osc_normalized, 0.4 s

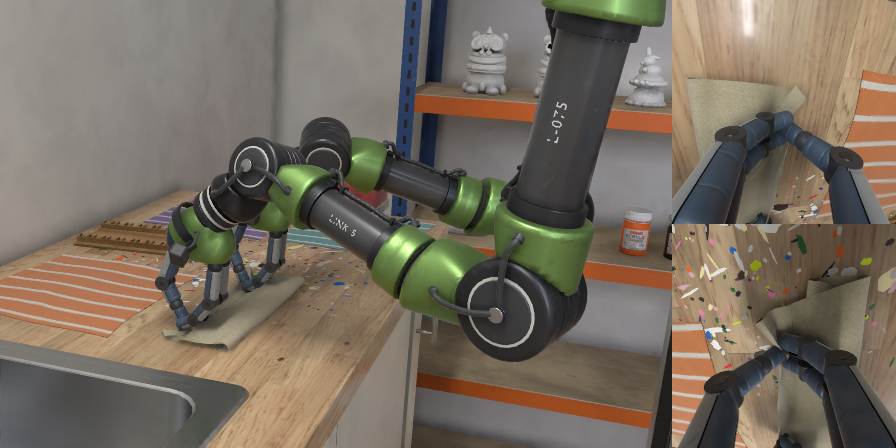R 530 -72 931, 18 0 -98, -98 -1 -18, 0, tips 0 -7 145, 12 4 147, -12 4 147. L 544 95 931, 18 0 -98, 98 1 18, 0, tips 0 5 144, 12 0 145, -12 -3 147. Base. Camera 86 950 1330, 28 -92 -27, -95 -30 5

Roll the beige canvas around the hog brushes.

[-0.001, 0.000, -0.012, 0.002, -0.118, -0.002, 1.00, 0.000, 0.000, 0.000, 0.000, 0.000, 0.000, 0.000, 0.000, 0.000, 0.004, 0.004, -0.011, 0.012, -0.118, 0.001, 1.00, 0.000, 0.000, 0.000, 0.000, 0.000, 0.000, 0.000, 0.000, 0.000, 0.000, 0.000, 0.000]
